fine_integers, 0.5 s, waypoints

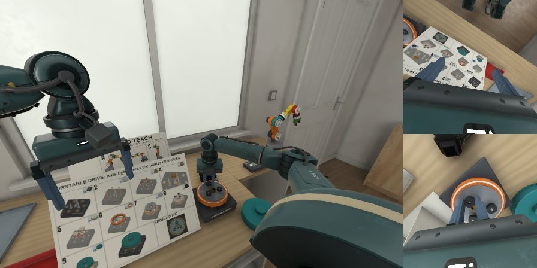R 466 -445 94, 0 0 -100, -66 -75 0, 24. L 412 -64 356, 0 0 -100, 0 100 0, 110. Base. Camera 97 -62 574, 68 -62 -40, -67 -74 0
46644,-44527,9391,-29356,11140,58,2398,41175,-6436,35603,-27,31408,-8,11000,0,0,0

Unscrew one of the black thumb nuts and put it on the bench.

46737,-44598,9291,-31420,-391,3,1897,41184,-6467,35589,-33,31410,2,11000,-3,1,0
